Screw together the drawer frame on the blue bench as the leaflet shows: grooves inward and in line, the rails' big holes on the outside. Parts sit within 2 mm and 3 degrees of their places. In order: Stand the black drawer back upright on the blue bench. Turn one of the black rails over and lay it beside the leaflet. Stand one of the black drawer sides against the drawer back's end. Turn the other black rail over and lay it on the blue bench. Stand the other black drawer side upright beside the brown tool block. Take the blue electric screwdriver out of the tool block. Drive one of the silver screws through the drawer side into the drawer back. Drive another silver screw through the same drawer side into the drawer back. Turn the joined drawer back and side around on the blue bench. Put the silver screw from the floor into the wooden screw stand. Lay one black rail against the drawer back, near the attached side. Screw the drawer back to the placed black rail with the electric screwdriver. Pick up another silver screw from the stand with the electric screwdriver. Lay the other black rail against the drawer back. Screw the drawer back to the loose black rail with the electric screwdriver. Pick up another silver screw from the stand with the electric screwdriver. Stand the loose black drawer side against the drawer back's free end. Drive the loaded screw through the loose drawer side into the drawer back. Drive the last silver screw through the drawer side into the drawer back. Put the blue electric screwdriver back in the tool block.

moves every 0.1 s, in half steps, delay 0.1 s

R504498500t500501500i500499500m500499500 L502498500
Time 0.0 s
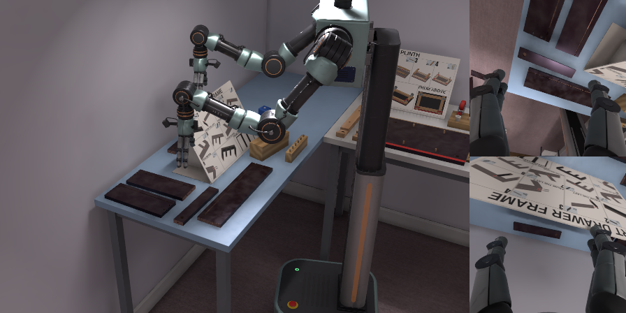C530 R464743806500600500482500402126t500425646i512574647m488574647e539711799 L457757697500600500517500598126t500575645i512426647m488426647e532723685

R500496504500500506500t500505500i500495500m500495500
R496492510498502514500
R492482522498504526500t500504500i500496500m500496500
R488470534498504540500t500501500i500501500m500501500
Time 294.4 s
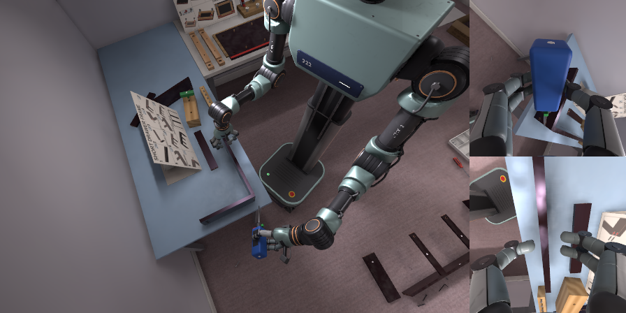C566 R472728370498600493410495457035t500473629i512526631m488526631e529683431 L506715261425566495439433543035t500526645i512474646m488474646e605680321

R502414449467494512500 L463400525440538527500
R502420452467496512500 L466396525437536526500
R502438462474496509500 L473394527436534527500
R501458474484498505500 L479394528434530529500
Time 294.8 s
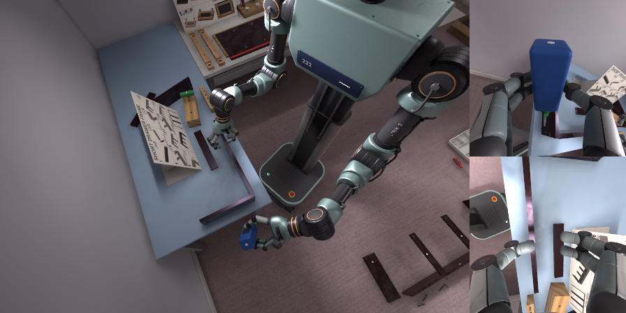C566 R472710359491595471413478457035t500473629i512526631m488526631e530683430 L498694266412547492467453582035t500526645i512474646m488474646e605681325

R502478489491498502500 L483398527435526526500
L487402527439520522500
L494422522453514517500
L497448517468510514500
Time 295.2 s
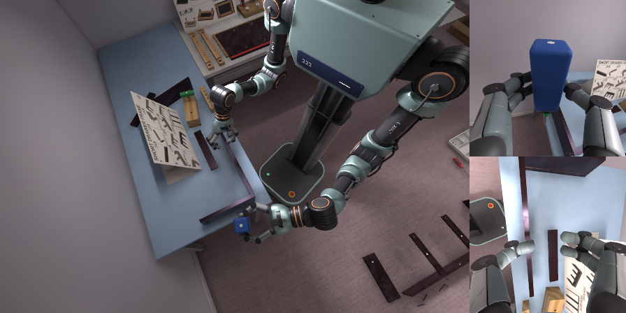C566 R472706357490593465413475457035t500473629i512526631m488526631e530683429 L494673271404528491488490599035t500526645i512474646m488474646e604681329

L500476510485506506500
L502490503
hold
hold
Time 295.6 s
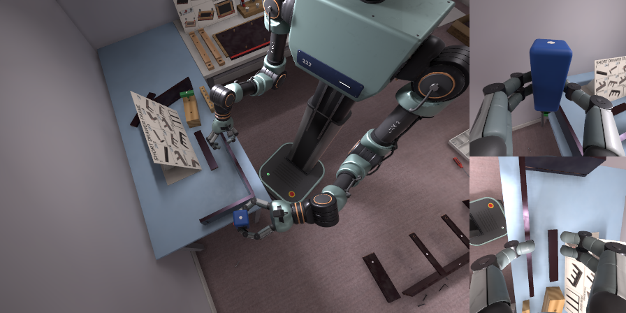C566 R472707357490593465413475457035t500473629i512526631m488526631e529683429 L494668272403523492492500600035t500526645i512474646m488474646e604681330

hold
B500500496
B500499489
B500499481
B500500474
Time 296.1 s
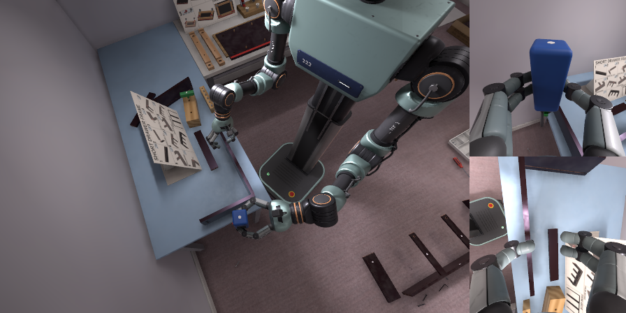C566 R472707358490593466413475458035t500473629i512526631m488526631e530683430 L492668273403523493493499600035t500526645i512474646m488474646e603681330

B500500467
B500500459
B501500453
B501500445
